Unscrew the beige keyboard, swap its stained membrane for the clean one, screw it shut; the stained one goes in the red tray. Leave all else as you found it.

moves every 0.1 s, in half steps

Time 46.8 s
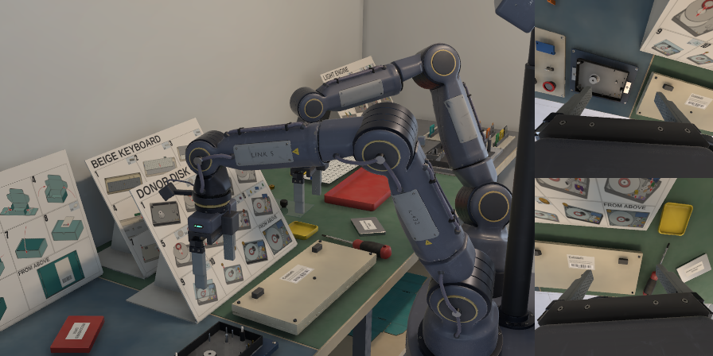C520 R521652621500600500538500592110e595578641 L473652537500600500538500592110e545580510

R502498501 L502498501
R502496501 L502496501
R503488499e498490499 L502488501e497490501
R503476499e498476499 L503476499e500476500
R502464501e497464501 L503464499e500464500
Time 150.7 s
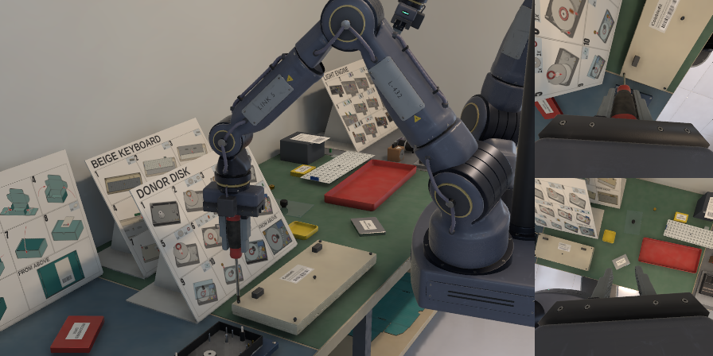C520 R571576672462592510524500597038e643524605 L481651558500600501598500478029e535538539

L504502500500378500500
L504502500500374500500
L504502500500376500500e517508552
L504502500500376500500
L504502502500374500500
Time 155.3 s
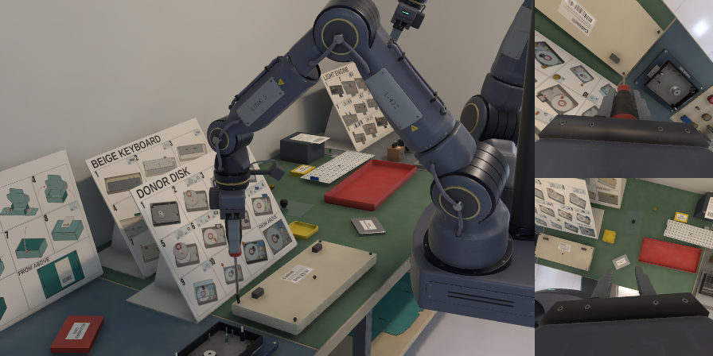C520 R571576672462592510524500597038e643524605 L481650559500600500502500400029e531539528

L502508501500454500500e504498524
L503504499499406502500e511494538
L504502497500380500500
L502502496500376500500
L504502497500376500500e516498545
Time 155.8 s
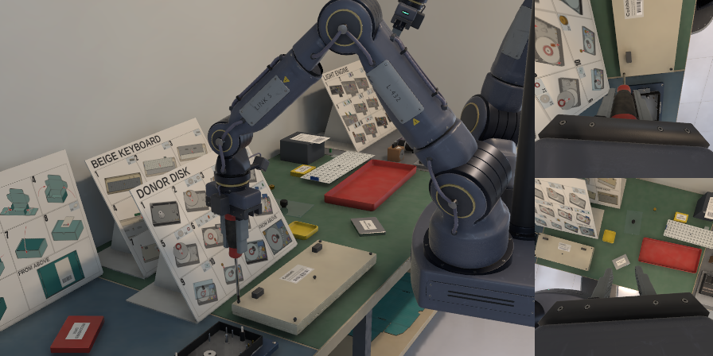C520 R571576672462592510524500597038e643524606 L481650558500600500578500438029e533538536

L504502497500378500500
L505502498500376500500
L504502500500374500500e517502552
L504502500500376500500
L504502500500374500500
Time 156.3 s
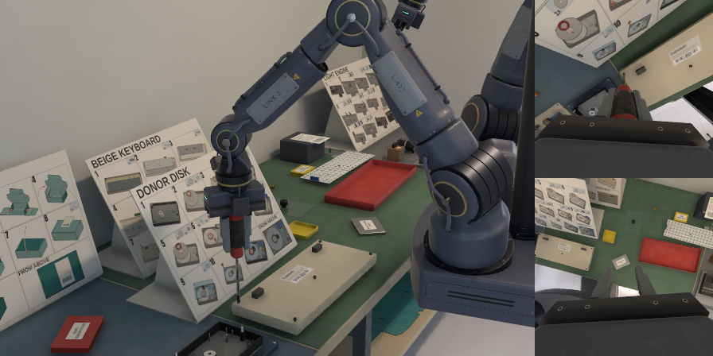C520 R572576672462592510524500597038e643524605 L481650558500600500595500532029e538538548

L504502500500374500500
L504502502500374500500e518514557
L504502502500376500500
L504502502500376500500
L502502501500376500500e515524558
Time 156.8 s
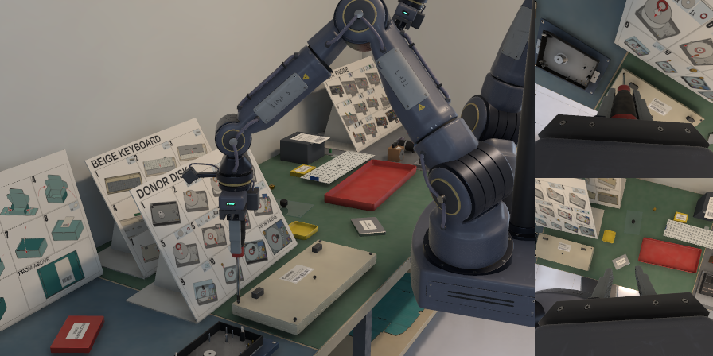C520 R571576672462592510524500597038e643524605 L482650559500600500500500600029e542541561

L501502503500374500500
L501502503500376500500
L500502500502378501500e513532552
L500502500502374501500
L499502502500376500500
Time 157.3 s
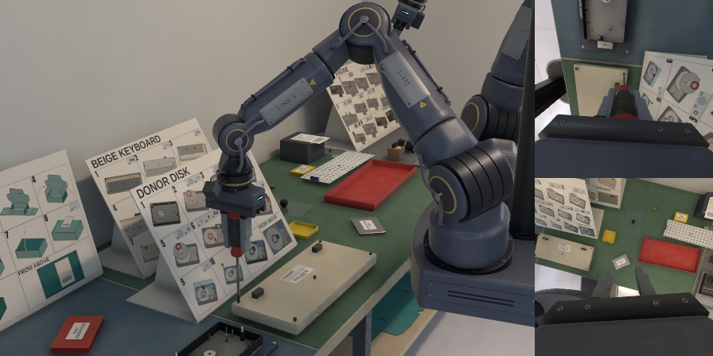C520 R572576672462592510524500597038e643524605 L482650559500600501410500544029e545549574

L497502501500376500500
L498502499500384500500e509540542
L498502499499424502500
L501502498499470502500
L501502498
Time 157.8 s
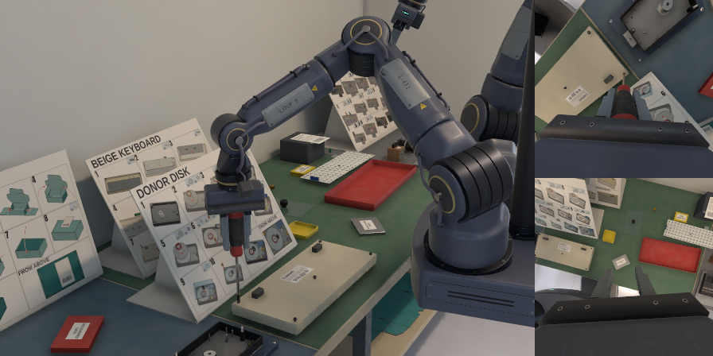C520 R572576672462592510524500597038e643524605 L481650560500600500402500479029e547556582

hold
L501500498
L501488498
L502476501502506501500
L507470508502546501500
L515472516499590502500
